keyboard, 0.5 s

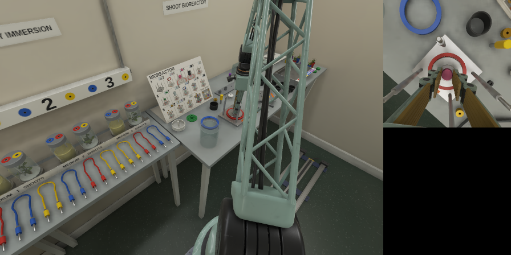R 279 674 872, 0 100 0, 16 0 99, 29. Base. Camera 738, 0 69 72, 100 0 0

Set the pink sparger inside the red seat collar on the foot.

> z13
